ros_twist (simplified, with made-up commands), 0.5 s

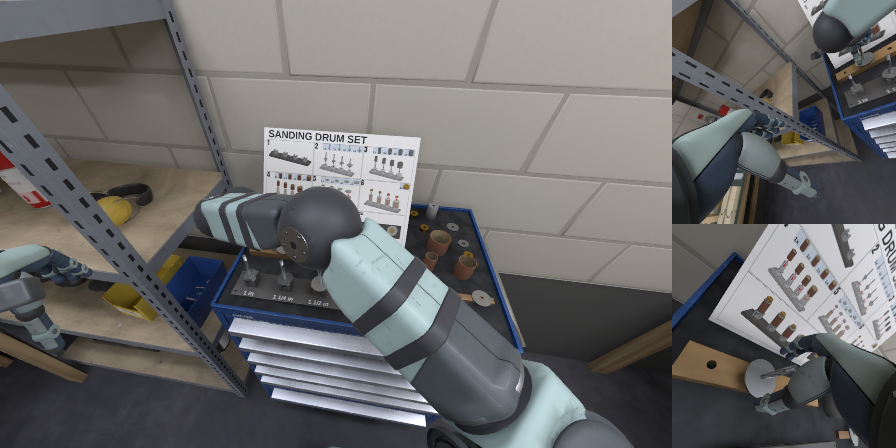R 608 -91 70, -1 0 -100, 54 -84 0, 67, tips 12 -1 105, 20 79 106, 5 79 106, -8 34 56. L 398 199 273, 1 -1 -100, -100 0 -1, 81, tips 13 10 103, 18 -89 104, 3 -89 105, -11 -90 102. Base. Camera 130 -31 548, 67 -29 -68, -39 -92 0

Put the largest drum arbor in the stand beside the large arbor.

right_twist: {linear: {x: 0.001, y: -0.002, z: -0.058}, angular: {x: -0.03, y: -0.01, z: 0.00}}
right_gripper: {position: 0.068}
right_thumb: {thumb_x: 0.000, thumb_y: 0.000, thumb_z: 0.000}
right_index: {index_x: 0.000, index_y: 0.000, index_z: 0.000}
right_middle: {middle_x: 0.000, middle_y: 0.000, middle_z: 0.000}
right_ring: {ring_x: 0.000, ring_y: 0.000, ring_z: 0.000}
left_twist: {linear: {x: 0.001, y: 0.000, z: 0.000}, angular: {x: 0.00, y: 0.00, z: 0.00}}
left_gripper: {position: 0.081}
left_thumb: {thumb_x: 0.000, thumb_y: 0.000, thumb_z: 0.000}
left_index: {index_x: 0.000, index_y: 0.000, index_z: 0.000}
left_middle: {middle_x: 0.000, middle_y: 0.000, middle_z: 0.000}
left_ring: {ring_x: 0.000, ring_y: 0.000, ring_z: 0.000}
cmd_vel: {linear: {x: 0.000, y: 0.000}, angular: {z: 0.000}}
